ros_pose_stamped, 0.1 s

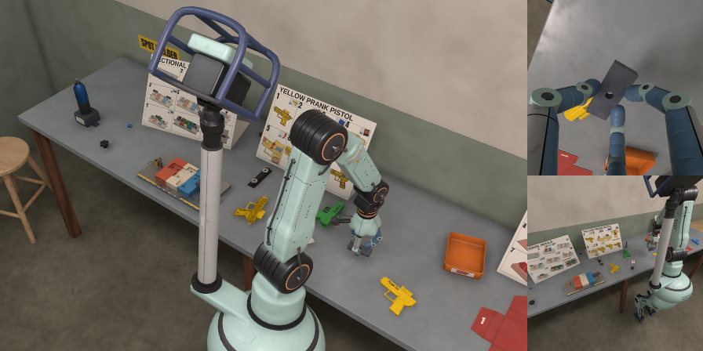R 275 -89 128, 0 -1 -100, 100 10 0, 27, tips 0 -27 147, 15 12 144, -14 12 144. Base. Camera -780 -473 1444, 59 42 -68, 58 -82 0
pose: {position: {x: 0.2747, y: -0.0893, z: 0.1285}, orientation: {x: 0.671, y: 0.741, z: -0.004, w: 0.004}}
gripper: {position: 0.0272}
thumb: {thumb_x: 0.0000, thumb_y: -0.0268, thumb_z: 0.1470}
index: {index_x: 0.0147, index_y: 0.0122, index_z: 0.1441}
middle: {middle_x: -0.0144, middle_y: 0.0122, middle_z: 0.1442}
base: {forward: 0.0000, left: 0.0000, turn_left: 0.000}

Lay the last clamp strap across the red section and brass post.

pose: {position: {x: 0.2912, y: -0.0271, z: 0.1285}, orientation: {x: 0.677, y: 0.736, z: 0.001, w: 0.001}}
gripper: {position: 0.0123}
thumb: {thumb_x: 0.0000, thumb_y: -0.0133, thumb_z: 0.1416}
index: {index_x: 0.0090, index_y: 0.0050, index_z: 0.1410}
middle: {middle_x: -0.0092, middle_y: 0.0048, middle_z: 0.1410}
base: {forward: -0.0002, left: 0.0002, turn_left: 0.000}
